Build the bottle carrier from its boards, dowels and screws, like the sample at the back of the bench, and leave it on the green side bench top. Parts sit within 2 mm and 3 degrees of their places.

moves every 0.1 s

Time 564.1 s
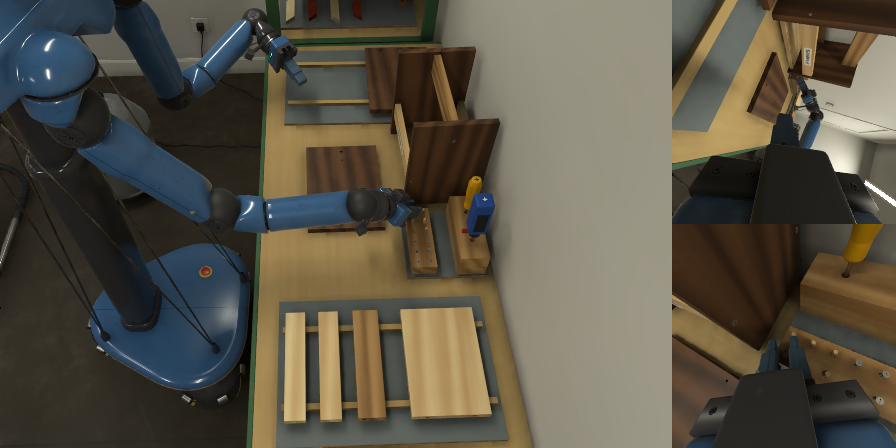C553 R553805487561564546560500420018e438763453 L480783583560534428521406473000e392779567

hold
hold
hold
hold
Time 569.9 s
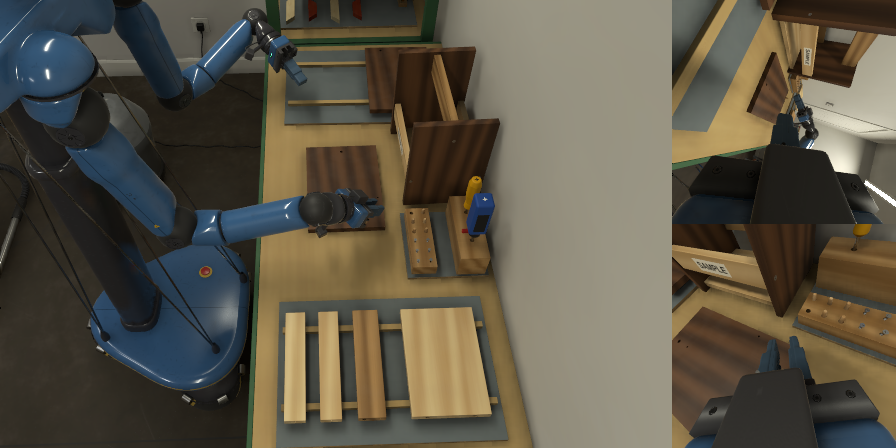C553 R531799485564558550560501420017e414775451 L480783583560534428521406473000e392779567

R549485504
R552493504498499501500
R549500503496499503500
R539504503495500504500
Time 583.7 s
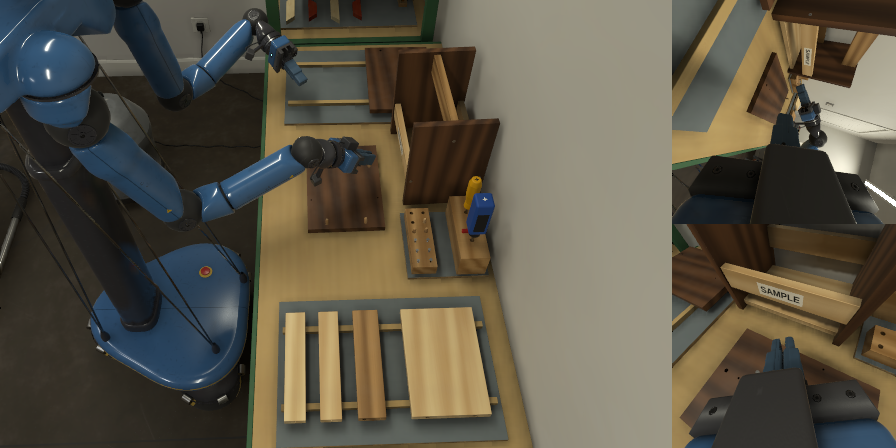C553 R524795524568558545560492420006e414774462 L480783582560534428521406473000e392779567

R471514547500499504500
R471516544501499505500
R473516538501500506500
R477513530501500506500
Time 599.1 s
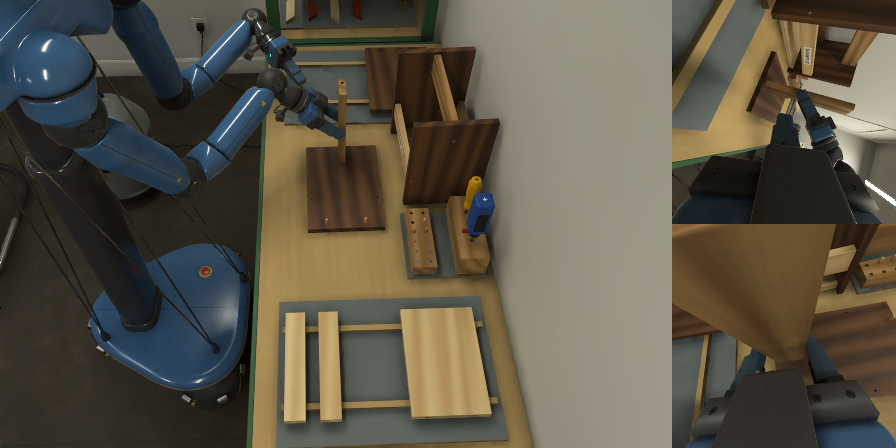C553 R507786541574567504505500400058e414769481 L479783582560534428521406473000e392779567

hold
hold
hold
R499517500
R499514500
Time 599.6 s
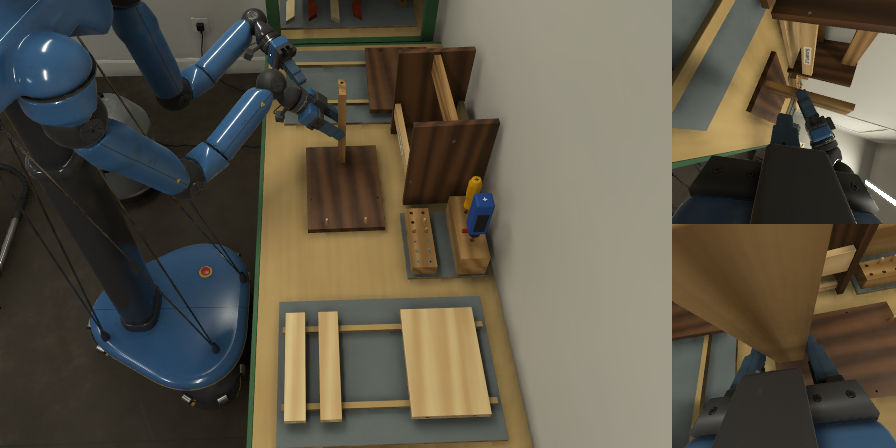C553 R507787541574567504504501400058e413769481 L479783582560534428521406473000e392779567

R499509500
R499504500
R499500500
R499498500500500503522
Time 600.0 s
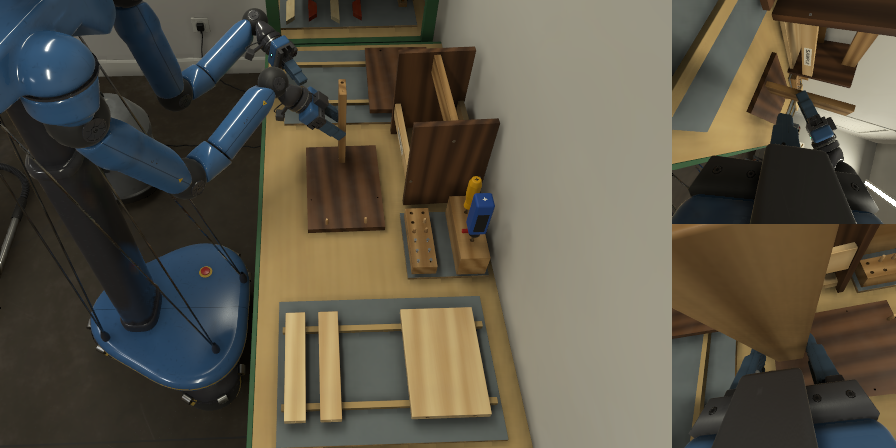C553 R507787541572569504505500400058e414769482 L480783583560534428521406473000e392779567

hold
hold
hold
hold
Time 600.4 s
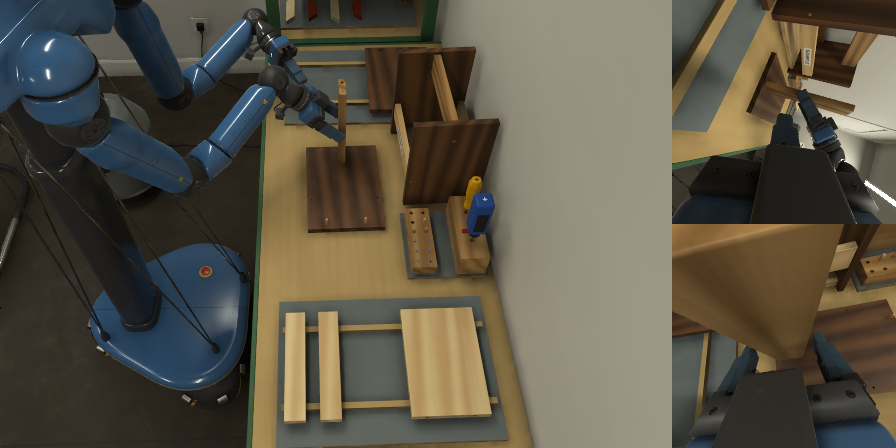C553 R506786541571570504505500400080e414769482 L480783583560534428521406473000e392779567

hold
R500500500
R496498500
R491496499
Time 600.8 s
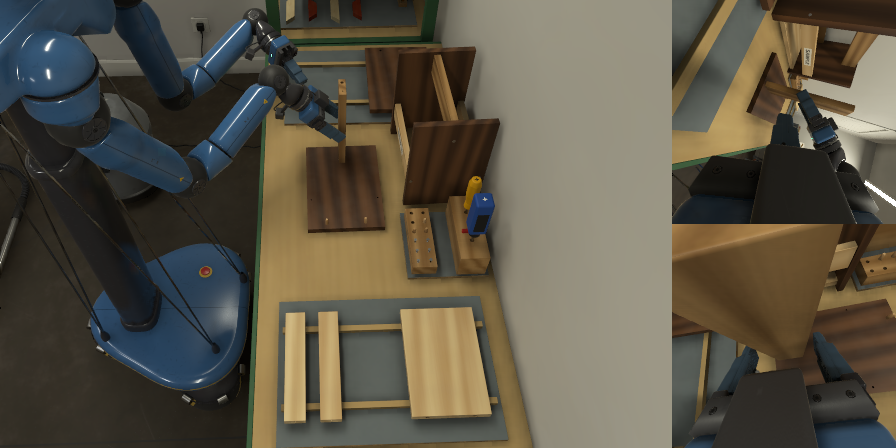C553 R506786541571571503504500400080e414769482 L480783583560534428521406473000e392779567

R484494497
R478492493501499499495
R475494484503497499500
R477498473505496498500
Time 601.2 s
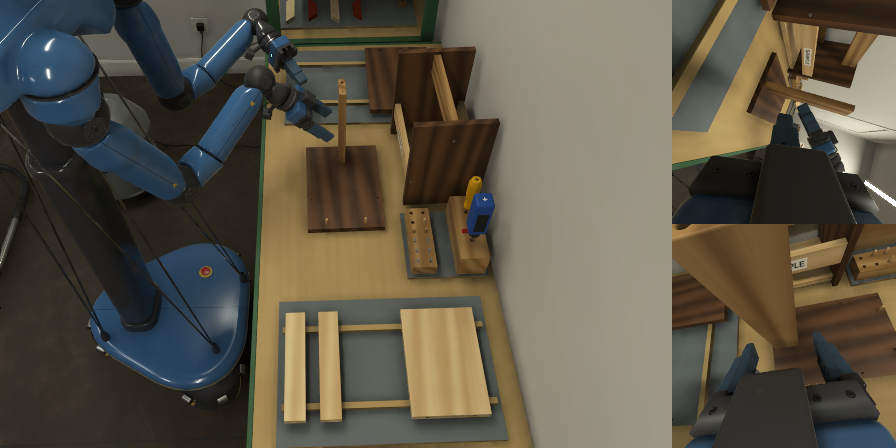C553 R497783538571570507507503400080e408772477 L480783583560534428521406474000e392779567

R484501461509496498500
R492502451513495498500
R501500447516497498500 L500500499
R509498446517499498500
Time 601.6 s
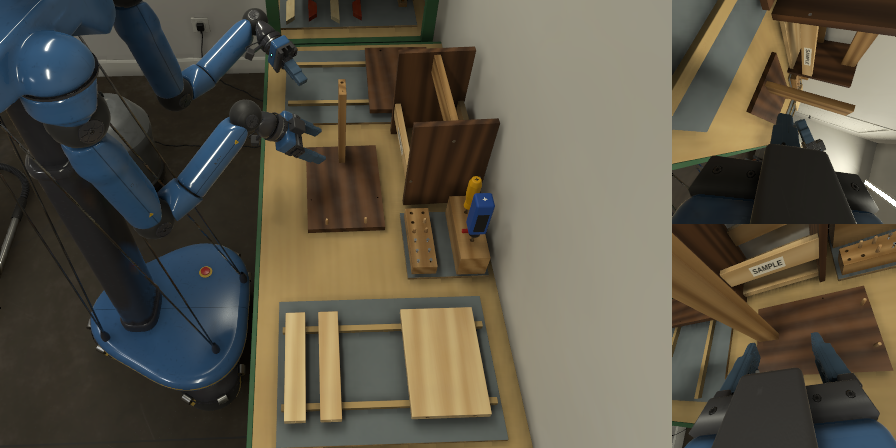C553 R493783518573565524513520403075e395779457 L480783582560534428521406473000e392779567

R517495447519502498500
R523494448520505498500
R528494450520507498500
R531495450519508499500
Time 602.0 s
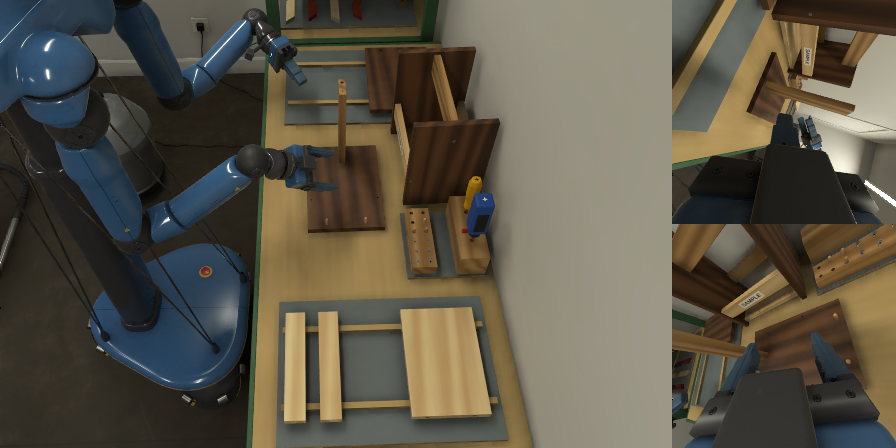C553 R502781495576553537509548413075e387780450 L480783582560534428521406473000e392779567

R532497449518509499500
R532497448518510498500
R530498448517511498500
R529499446516512498500
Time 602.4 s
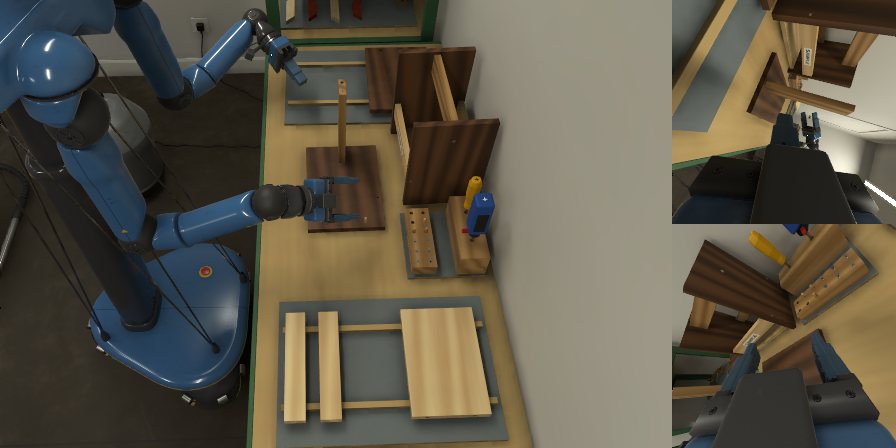C553 R514780475582542539500568426075e391780449 L480783582560534428521406473000e392779567

R527501445515512498500
R524502445514511499500
R522503444513511499500
R520505442513512499500
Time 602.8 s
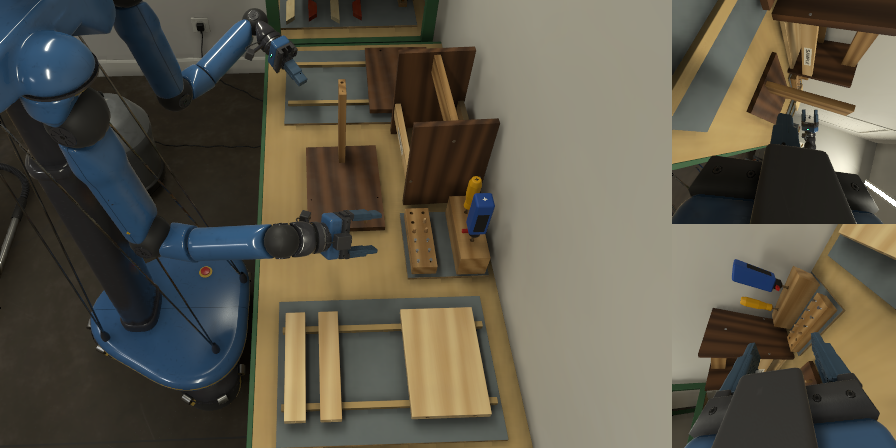C553 R527780448589531532490584447075e398779446 L480783582560534428521406473000e392779567

R518507441513512499500
R515507441513512499500
R512509441513512500500
R510512441513512500500
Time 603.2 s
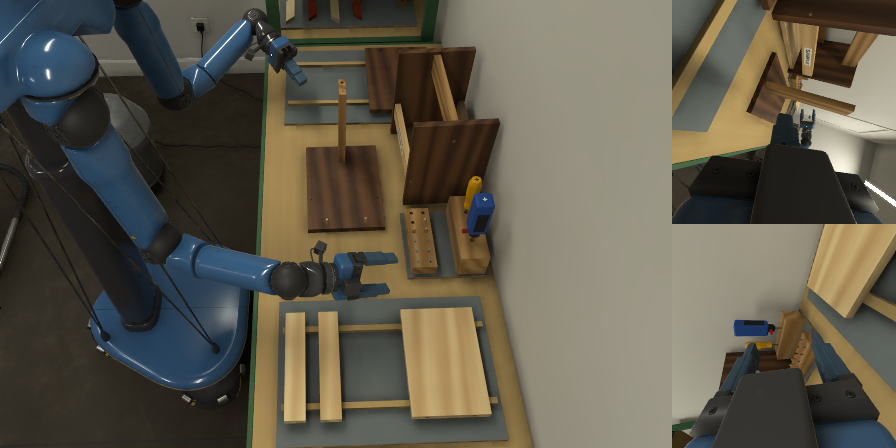C553 R534784421595525521483593467075e405777441 L480783582560534428521406473000e392779567

R508513440513513500500
R506515441513512501500
R504517446512511501500
R502519453510510501500
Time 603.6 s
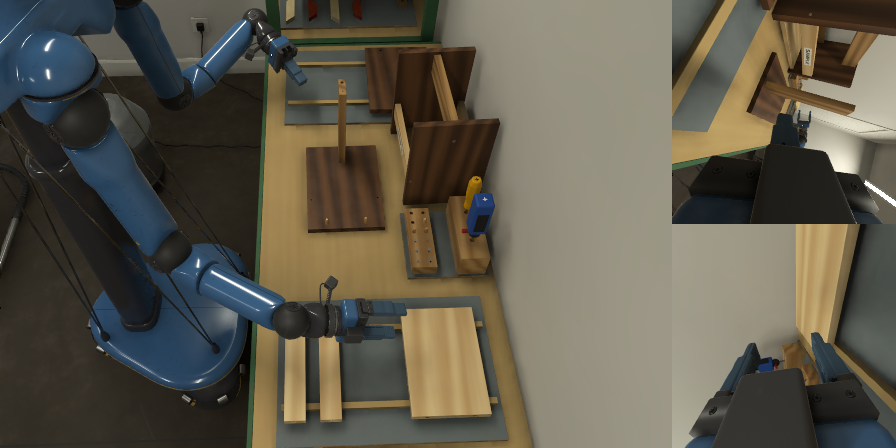C553 R536789399597522511479597487075e412774433 L480783582560534428521406473000e392779567

R500519466508508501500
R499518478505506501500
R500513489
R500508497501501500500
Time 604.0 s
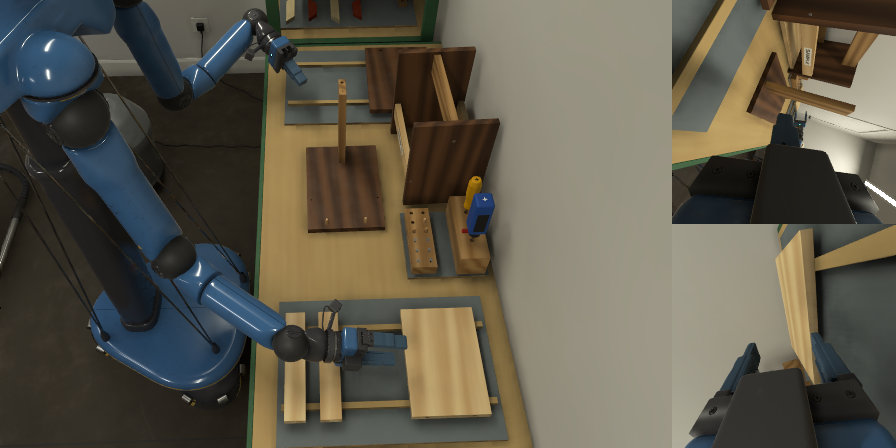C553 R536798385597522503478597500075e415773429 L480783582560534428521406473000e392779567

R500504500
hold
hold
hold
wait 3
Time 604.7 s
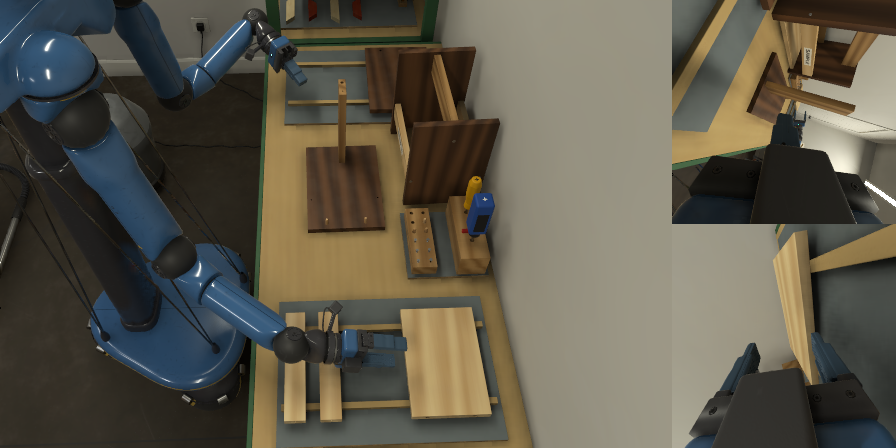C553 R537799385597522502478598500075e415773429 L480783582560534428521406473000e392779567

R501502500
R503505500
R506508501499499501500
R509510501
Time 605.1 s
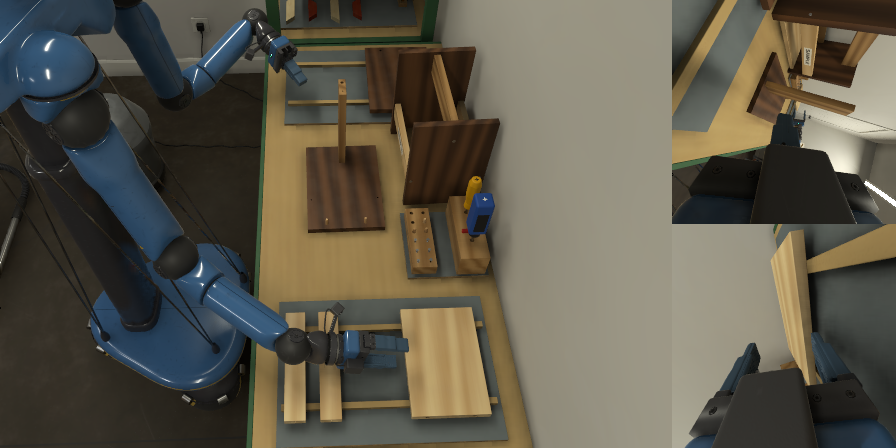C553 R538801385597523503477597499075e416772428 L480783582560534428521406473000e392779567

R511510501
R511506501
R509503500
R508500500
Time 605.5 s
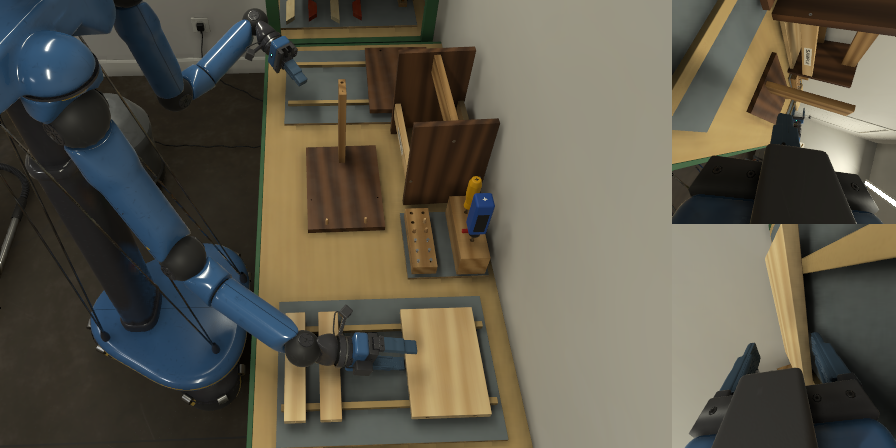C553 R543804385597523503477597499075e421769426 L480783582560534428521406473000e392779567

R506500501
R504500500
hold
hold
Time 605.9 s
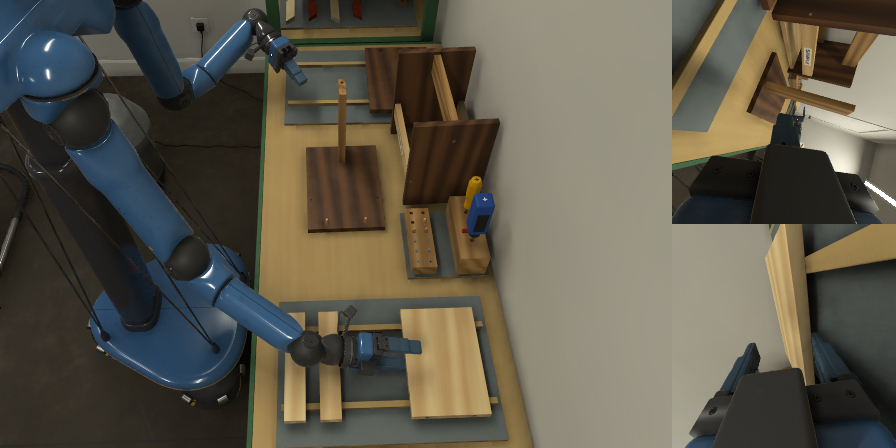C553 R545804385597523503477597499075e423768425 L480783582560534428521406473000e392779567

R500500500500500500460
R500500500500500500460
R499499500500500500460
R500499500500500500460
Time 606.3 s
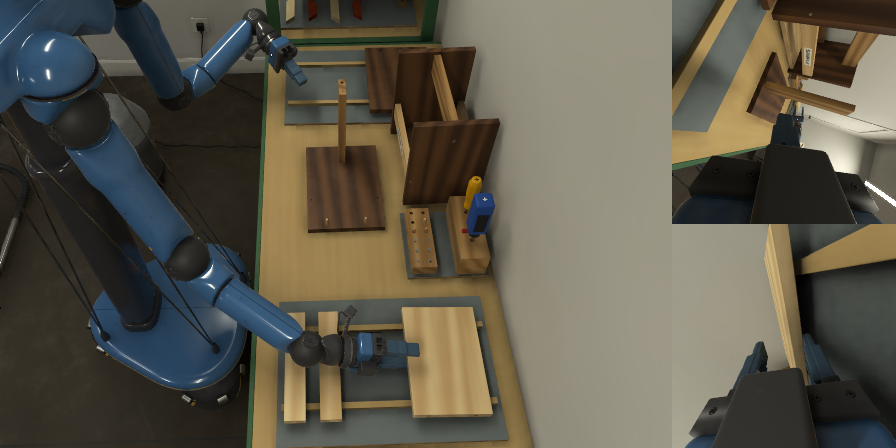C553 R544804385597523503477597499045e423768425 L480783582560534428521406473000e392779567

R500499500500500500460
R500498500500500499462
hold
hold
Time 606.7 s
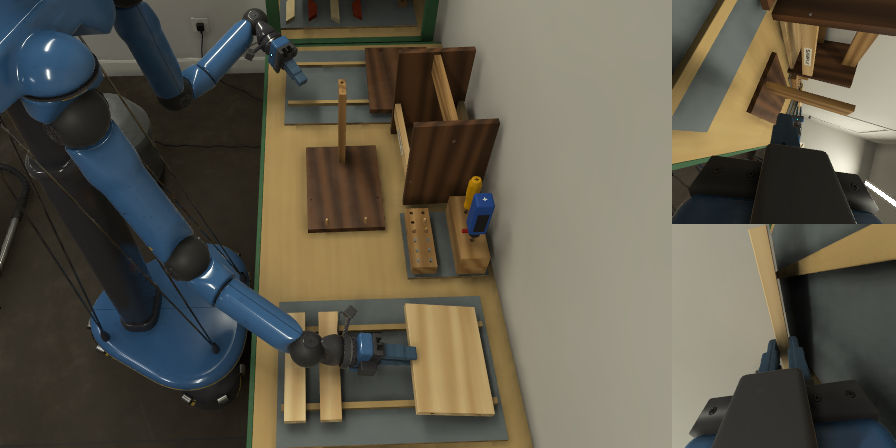C553 R545804385597522503478597499016e423768425 L480783582560534428521406473000e392779567

hold
hold
R495495501500500503500
R490489501499500506500
R484482500499500511500
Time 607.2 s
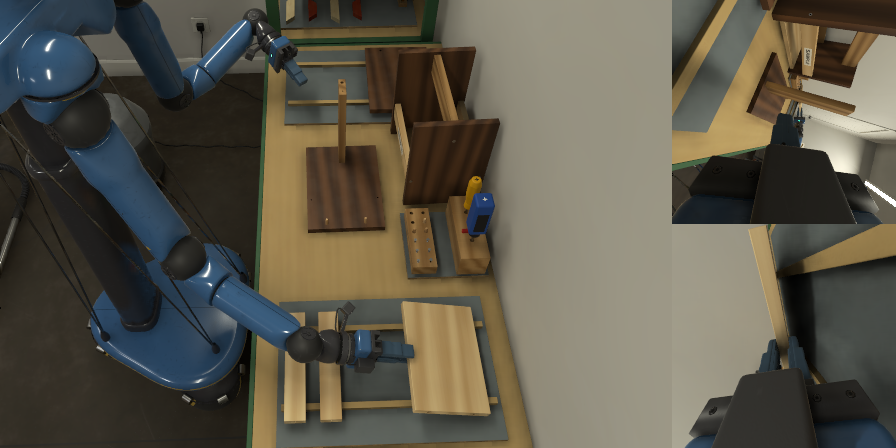C553 R542801386596529503471596499016e420770427 L480783582560534428521406473000e392779567

R481476500499499514500
R481472499499499518500
R483470499499500521500
R486471499499501523500
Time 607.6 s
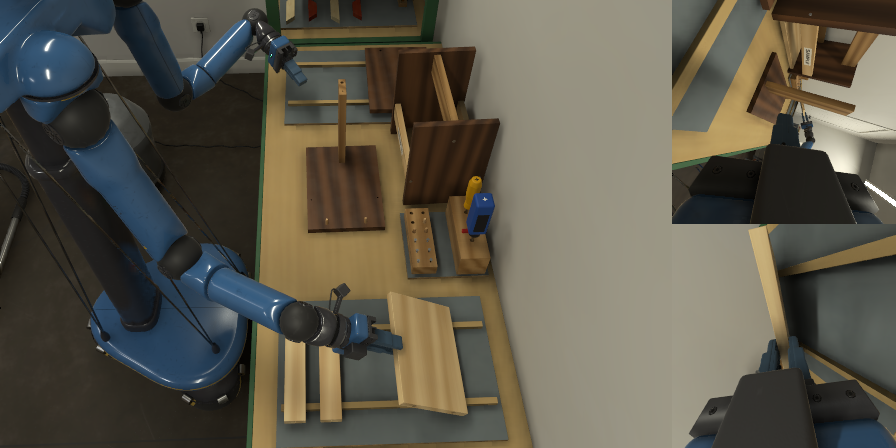C553 R534790385583556503444583498016e418771427 L480783582560534428521406473000e392779567

R489473499499500524500
R492475500499500524500
R495477500499500524500
R501481500499499524500
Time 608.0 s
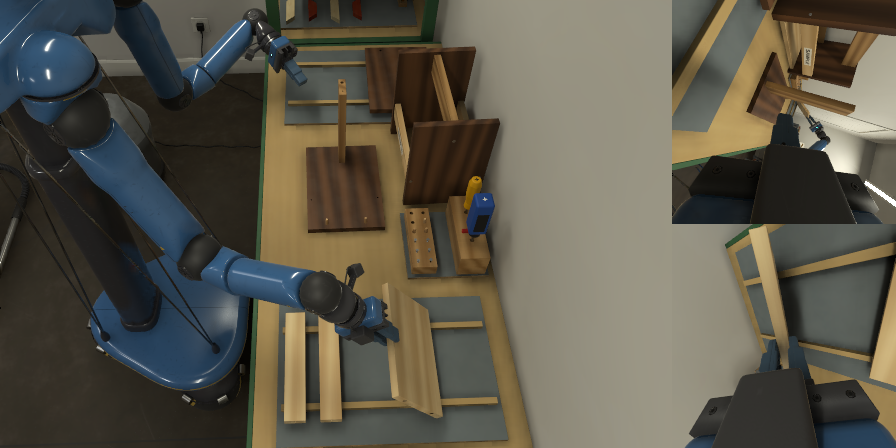C553 R531780385556583501417556497016e431763422 L480783582560534428521406473000e392779567

R508483501499499523500
R510487501500500519500
R510492501500500512511
R506496501500500506500
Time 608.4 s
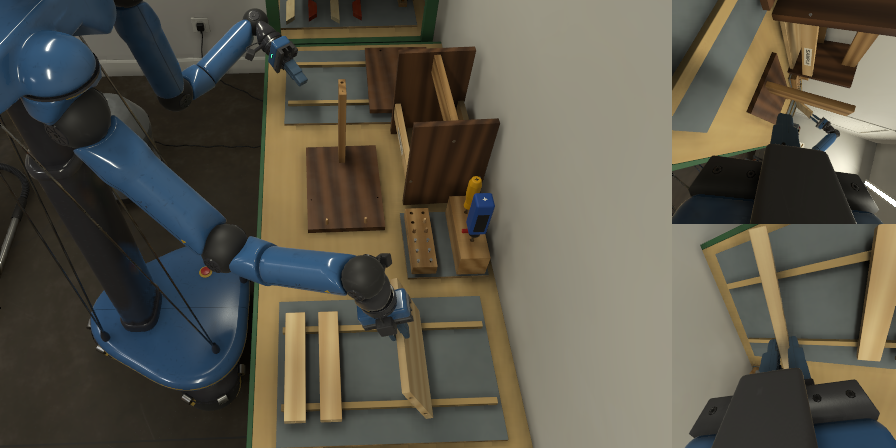C553 R535776385534594501406534497018e447749418 L480783582560534428521406473000e392779566

hold
hold
hold
R501500500
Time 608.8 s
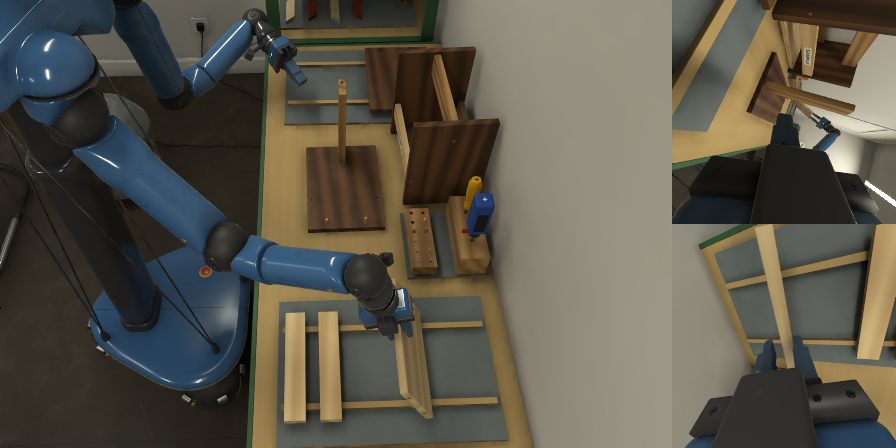C553 R535775385534594501406534497027e448748418 L480783582560534428521406473000e392779567

R502502500
R502504500
R502506501
R502507501
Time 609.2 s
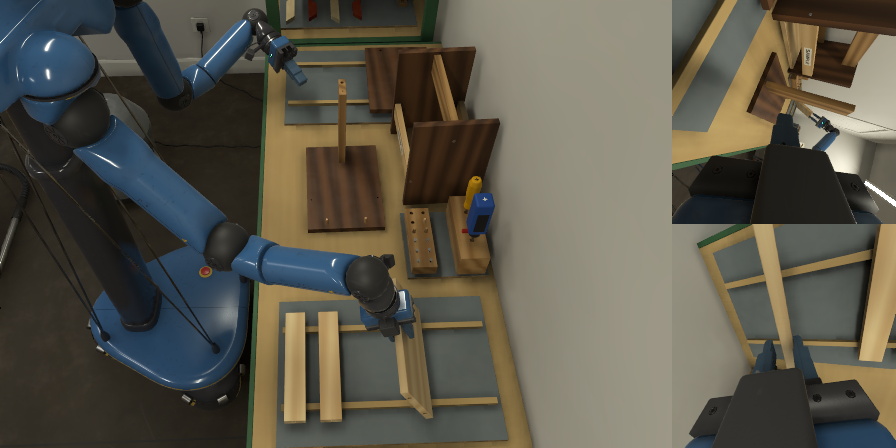C553 R536777385534594501406534497027e448748418 L480783582560534428521406473000e392779567

R503508500
R503506500
R502504500500500500473
hold
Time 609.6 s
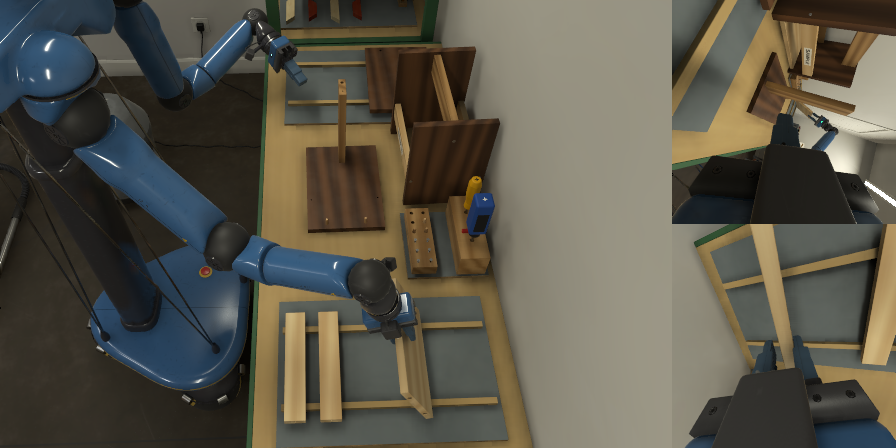C553 R537780385534594501406534497027e448747418 L480783582560534428521406473000e392779567

hold
hold
hold
hold
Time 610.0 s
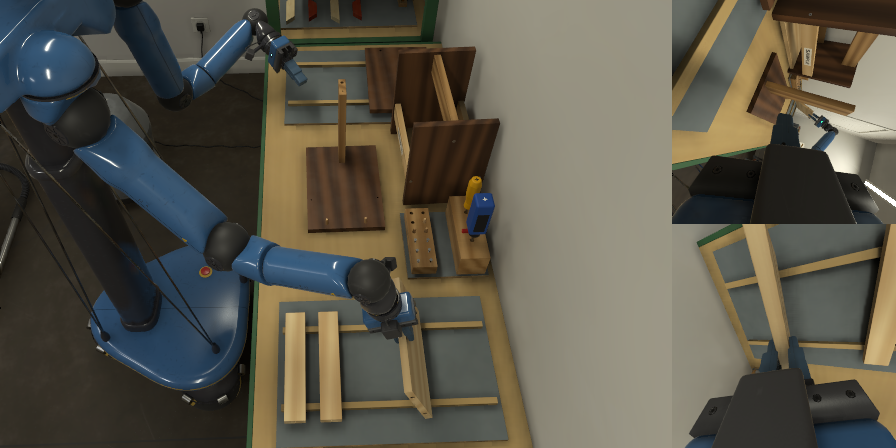C553 R537779385535594501406535497016e448748418 L480783582560534428521406473000e392779567

hold
hold
R499498500 L502497494500501500500
R499494501 L504494486501502500500
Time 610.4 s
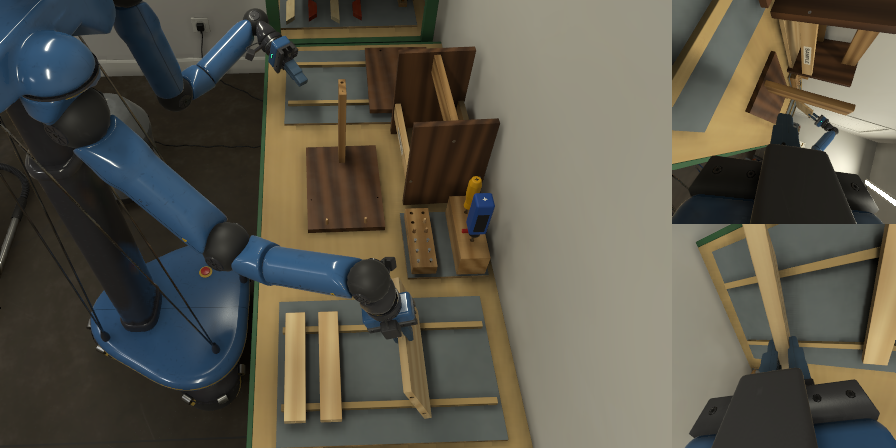C553 R537779385534594501406534497016e448748418 L481783581559534427521406473000e392779566

R500488504498500499500 L507489475502504499500
R501482509495499494500 L509484465502506499500
R499481519491499489500 L511479456503507499500
R497482528487499486500 L511476450504509499500
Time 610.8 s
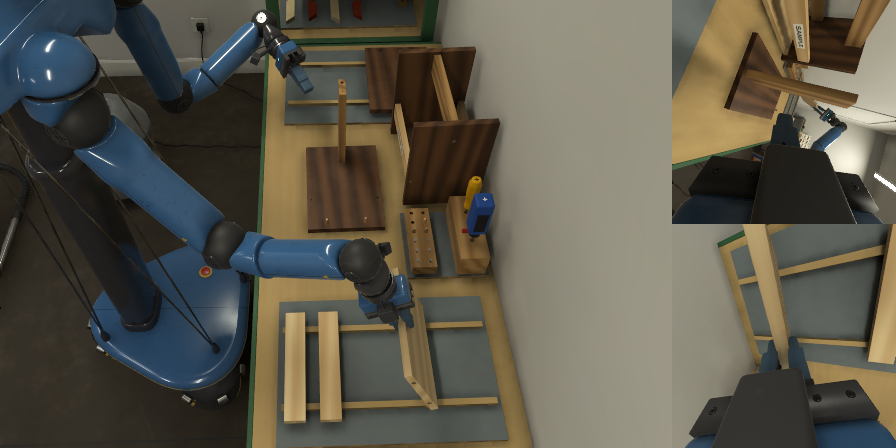C553 R537773391544590492410543492016e445752423 L485775564553537423517407467000e393779564

R494486539483497483500 L511475447504509500500
R490489545480496482500 L512474447504509501500
R484490548478495482500 L512474448504508501500
R481487548477494483500 L514474449505507502500
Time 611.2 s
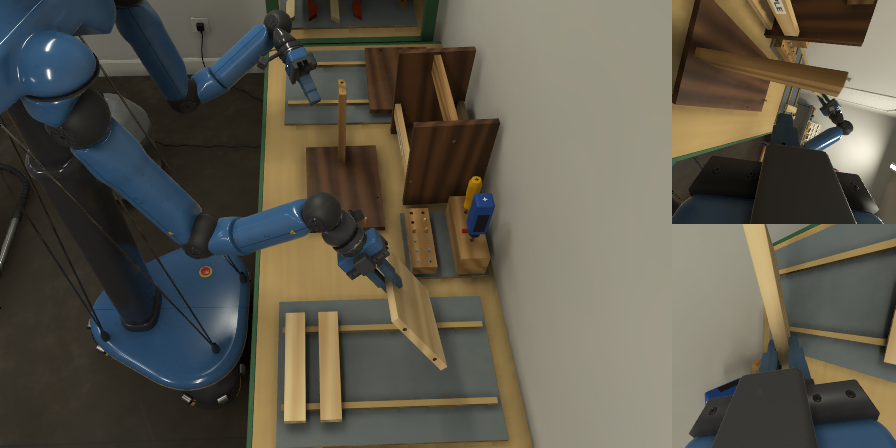C553 R532769411566569469425559470016e429768440 L491765540542543420514410459000e399778563

R478488548476493485500 L516474450506505503500
R476488547476492487500 L519474451507503504500
R476489547476490488500 L523474453507499504500
R476490547475489489500 L526474454506496505500
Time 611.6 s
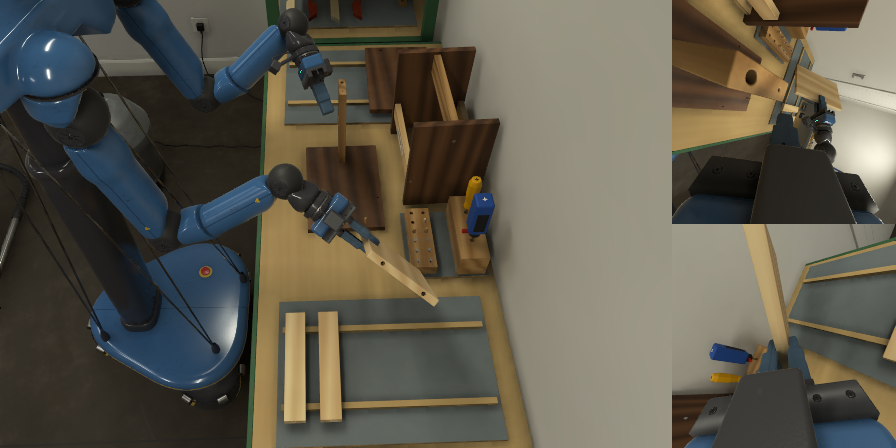C553 R522764432581540458442555440016e406777450 L500753519537554424519416449000e415774560

R476493547475488490500 L529473456505493505500
R476495548475486491500 L531473457505490505500
R476498550476484492500 L532473458504486504500
R475502551478483492500 L533472458503483503500
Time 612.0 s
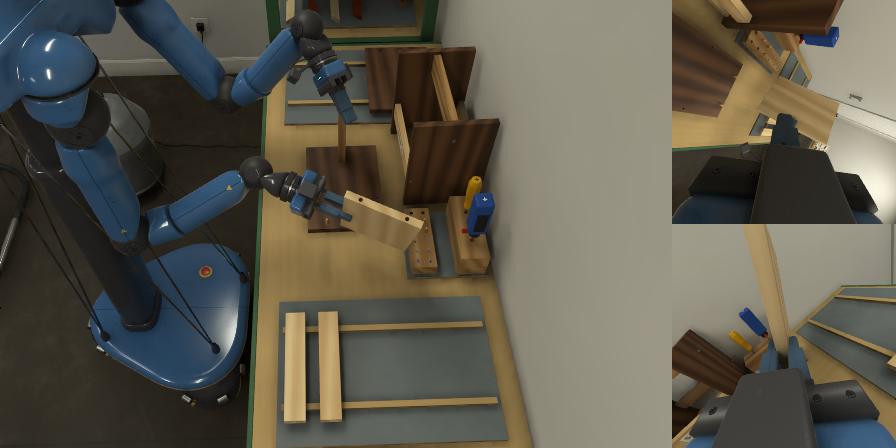C553 R511763453593514467464533412016e386780449 L513742500545562435533421448000e432766550

R475507550479482493500 L531473459501481502500
R474512549480481495500 L529476462500480501500
R475517545483482496500 L523484469499483500500
R477520539486484497500 L517493477499487499500
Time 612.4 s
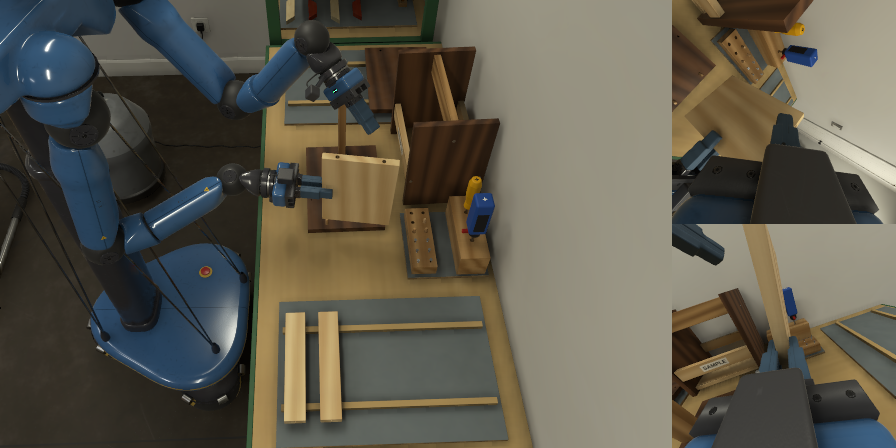C553 R500769474600502492492508401016e372778442 L524734484558563448547422459000e440757536

R483519529490488498500 L510503487499492499500
R489516518494492499500 L504509495499496499500
R495511509 L501510500
R498506503499499499500 L500507501
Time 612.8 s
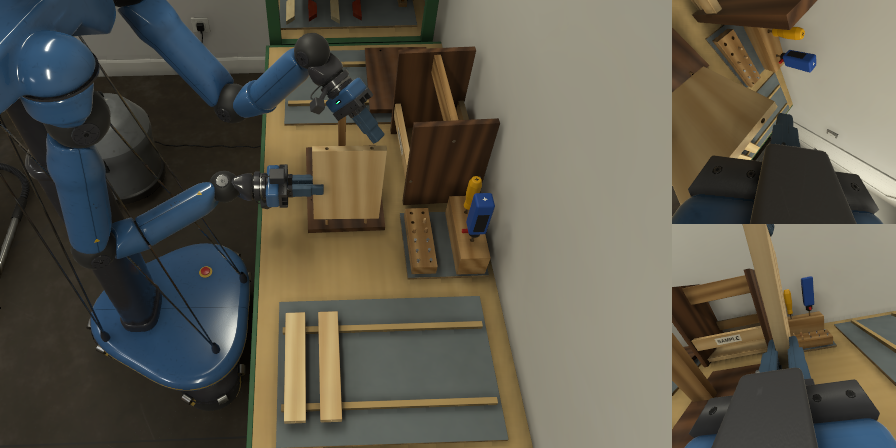C553 R495775481600501503503500400016e368777438 L526737482562562451548421462000e438758533

R500501500
hold
R500498499501501498500
hold
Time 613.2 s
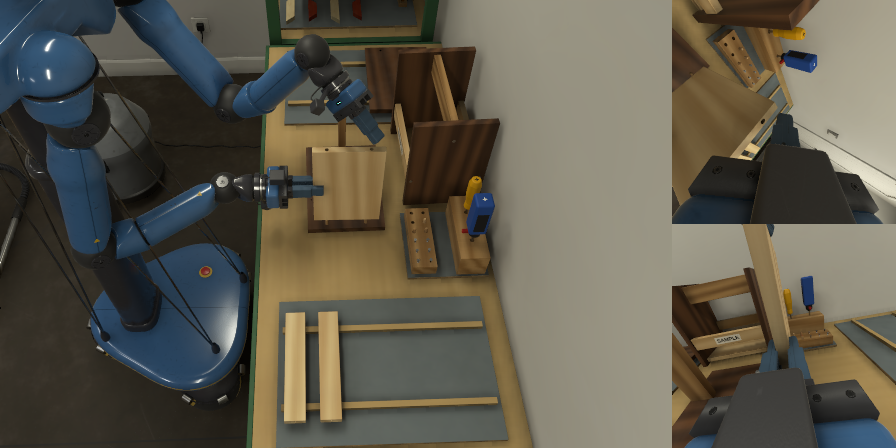C553 R495776481600501502502500400016e368777438 L526738482562562451548421462000e438758533

R500498500500500498500
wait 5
L499499500
hold
hold
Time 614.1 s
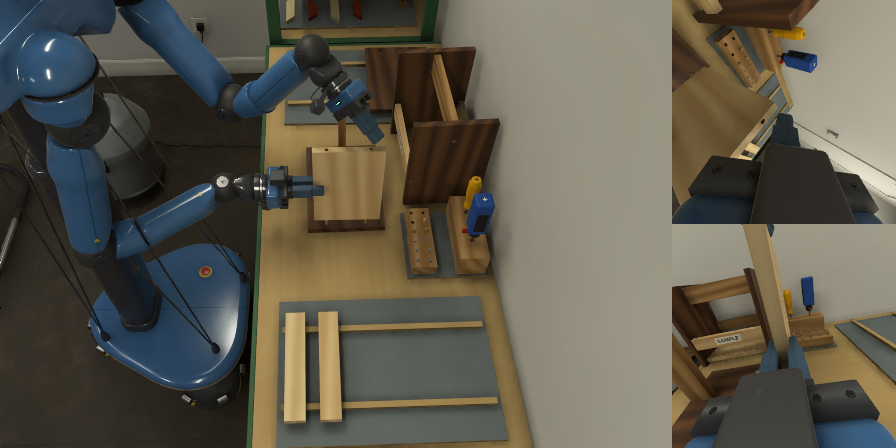C553 R495776481600500503503500400016e368777438 L526738482562562451548421462000e438758533

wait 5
R499499500
R499500500500499498500
R499502501 L499501500
R498504501500499499500 L499504500
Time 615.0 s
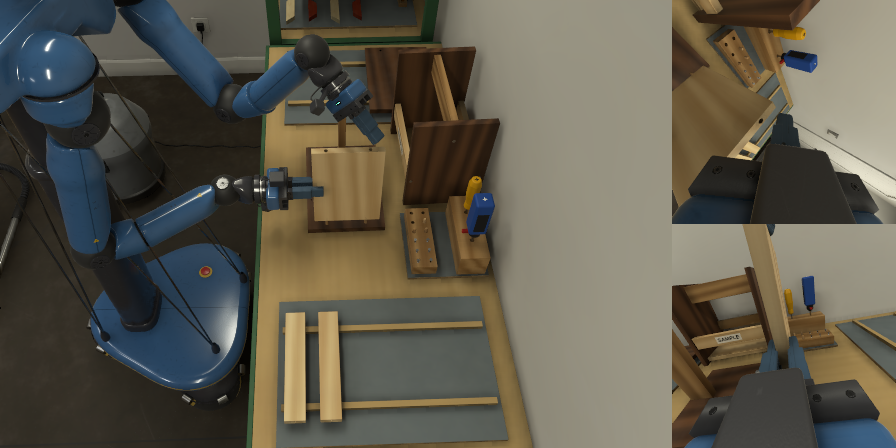C553 R495777481600500504504500400016e368777438 L526738482562562451548421462000e438758533

R499506501 L499507500
R499507500 L499510500
R500507500 L500512500
R500510499 L500513500
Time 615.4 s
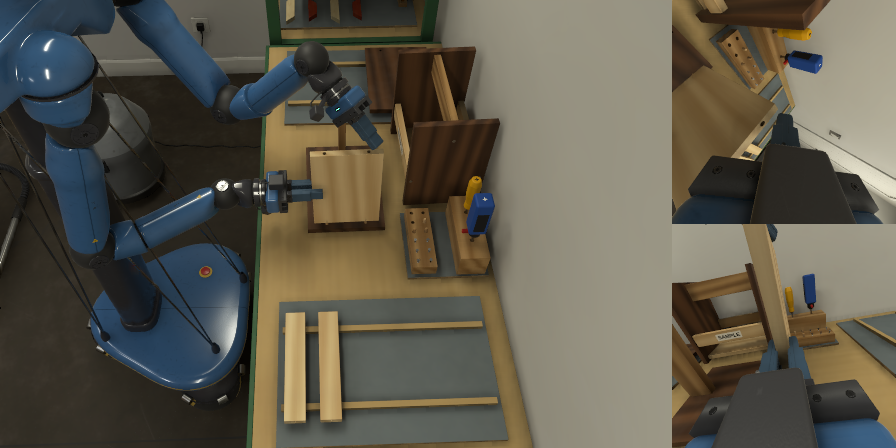C553 R495780482600498504504500400016e367777438 L526742482562562451548421462000e436760534

R501513499 L500514500
R501516500 L501515500
R501519500500500501500 L503515500500499500500
R501522499 L503516500
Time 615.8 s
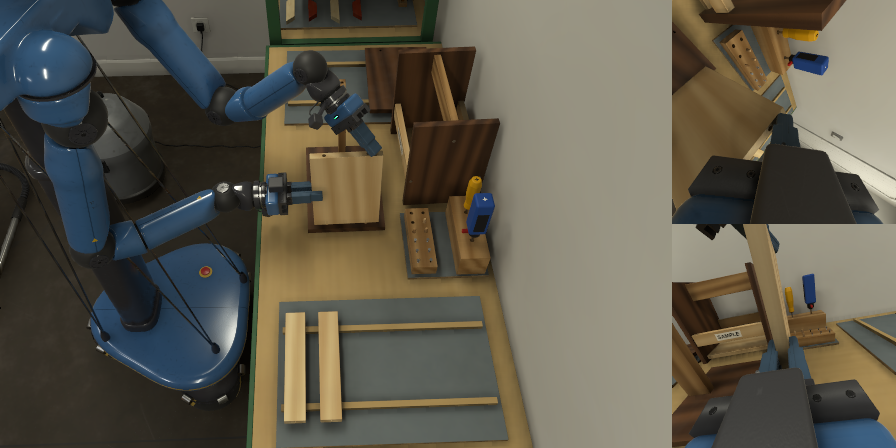C553 R494782482600496504504500400016e368777438 L525748482563560451548420463000e432762535

R501524499 L502518500
R501525499 L502521501
R501524499 L502525501
R502522499 L502528500
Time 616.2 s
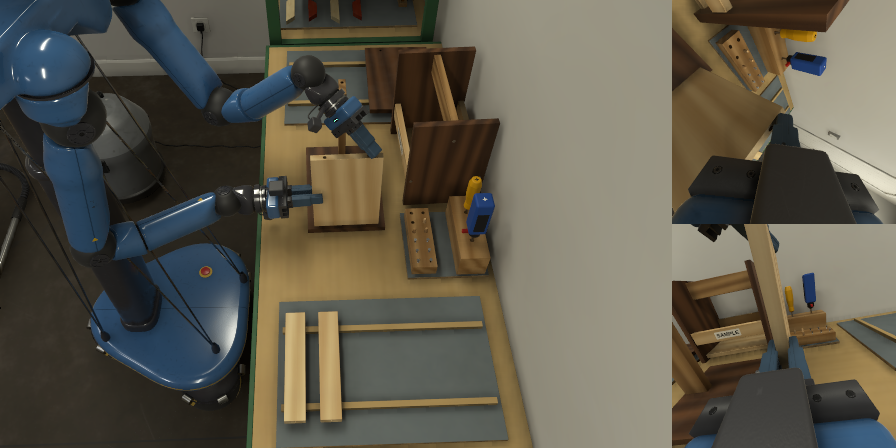C553 R494784482600494504504500400016e369777439 L526749482565557450545418465000e430764537

L501529500
L501530500
hold
L501530500
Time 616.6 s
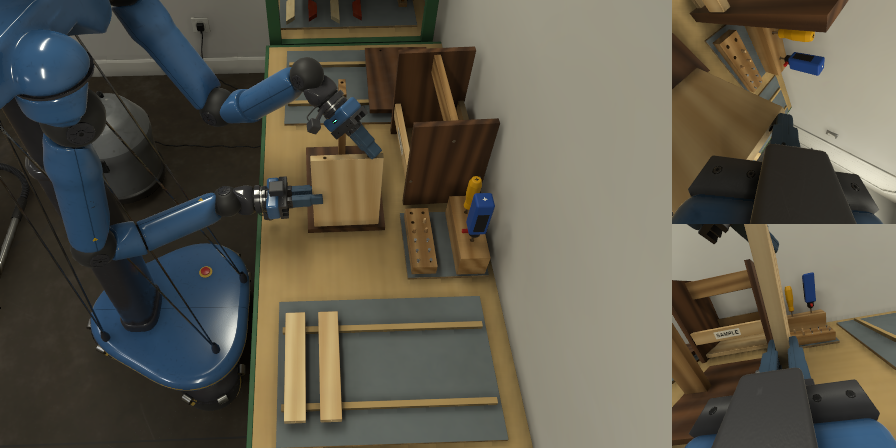C553 R494784482600494504504500400016e369777439 L526750482567555450543416466000e429765537

hold
hold
R501515499 L501526500
R501512499 L501522500
R501506499 L501514500
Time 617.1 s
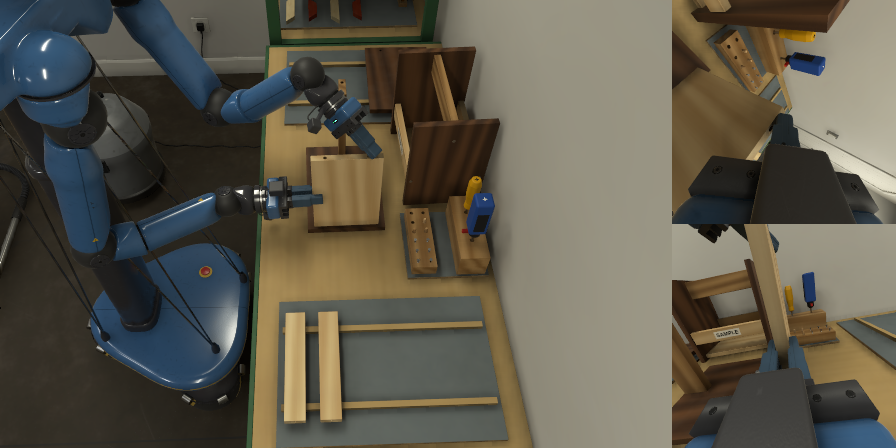C553 R494784482600495504504500400016e368777439 L526750482566556450544417465000e429765537

R501500499 L501506500
R501496499 L500501500
R501494500500500503524 L500498501
R500494500 L498497501
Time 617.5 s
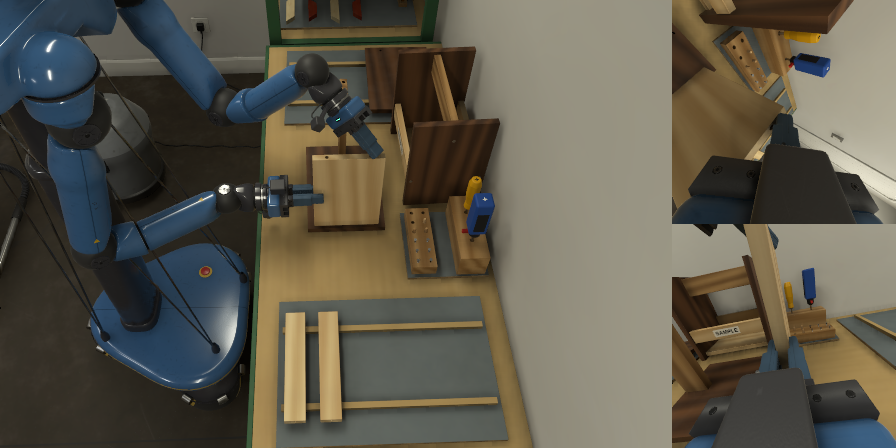C553 R495784482600499504504500400016e367777438 L526749482563561451548421463000e432763536

hold
L498498500
R498499500500500500500
hold
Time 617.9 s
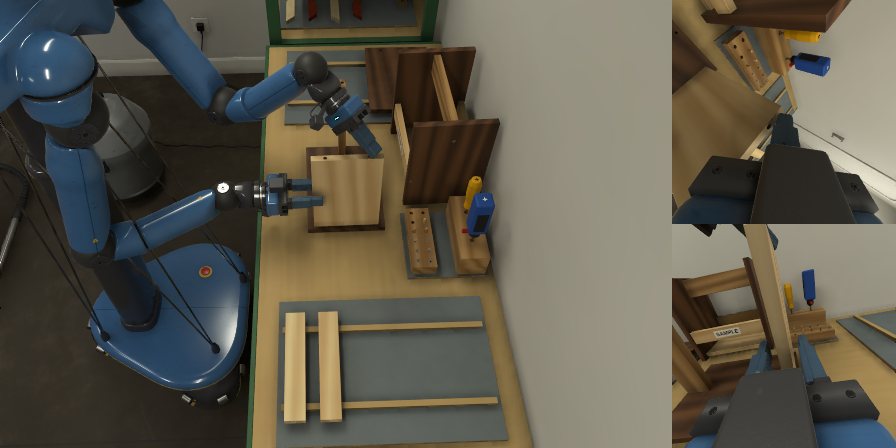C553 R494783482600499504504500400040e368777438 L526749482562561452548421462000e432763536

L501500500
R496501500 L501497500
R490500499 L499493501
R481501497 L496489505500502498500
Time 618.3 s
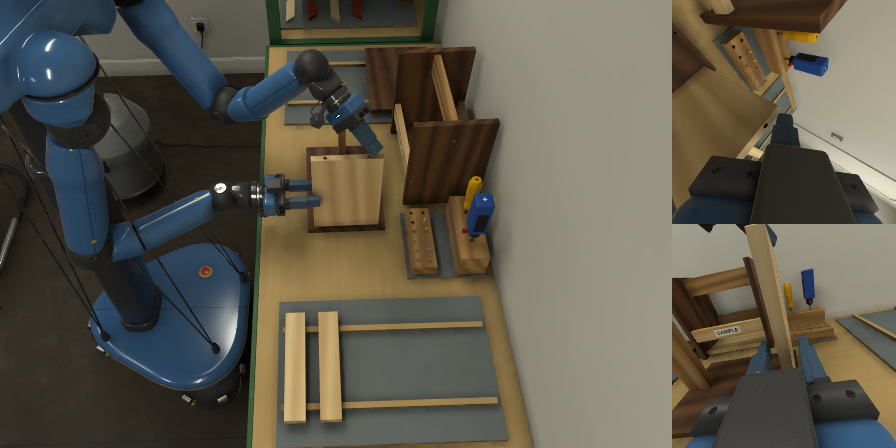C553 R493783481600500504504500400040e366777437 L526747482562561452549421462000e433762535

R473502494499500501477 L493488510501503496500
R471503485497501504500 L487491519501506493500
R474505475496503507500 L481495527500509490500
R486507463495506511500 L475503535500511490500
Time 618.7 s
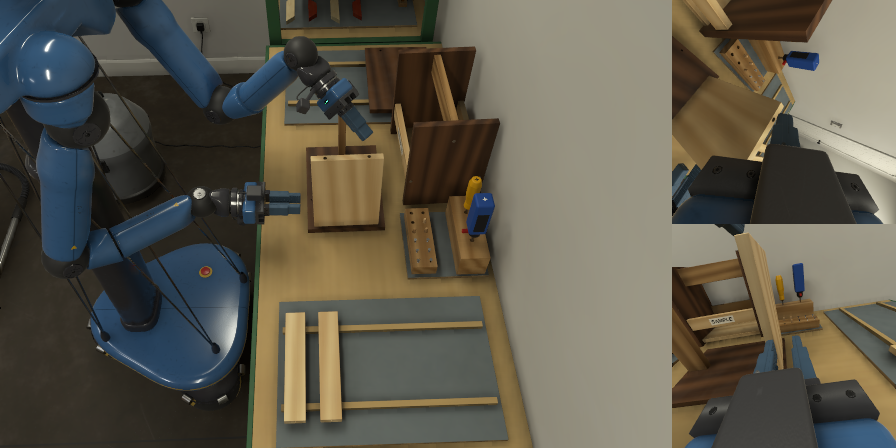C553 R480785473600508501501496400018e356772429 L519743492564554445534416457000e429766541

R501508456496508514500 L470510539499512491500
R518507460498508514500 L469515539498512494500
R531507469499507513500 L471516537498512497500
R543507478501504513500 L472518538497511499500
